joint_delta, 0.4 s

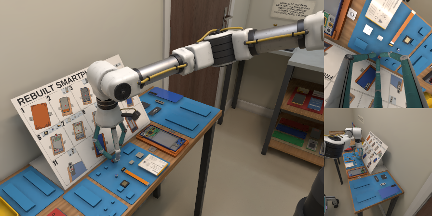R joints 70 6 -86 76 69 -86 -19, 603 84 23, 0 0 -100, 3 100 0, 14, tips 0 -14 199, 11 7 200, -11 7 200. Torso joints 421. Base. Camera 149 524 612, 44 -72 -54, -85 -53 1

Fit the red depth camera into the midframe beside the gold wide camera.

R500499499498499501499490t500505500i495497500m505497500 B500500500
